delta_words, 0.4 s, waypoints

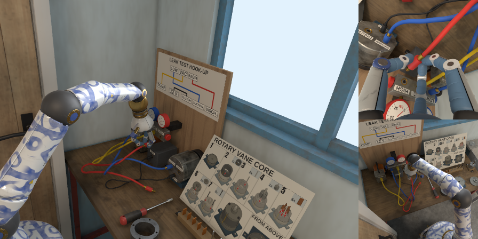R -87 554 952, 16 97 19, -73 -1 68, 11, tips 0 -17 145, 11 9 144, 0 9 141. Base. Camera 1536, 4 41 91, 99 -10 0

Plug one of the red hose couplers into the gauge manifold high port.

R right 16 away 28 ccw 4 open 14t500531480i468479470m520479476
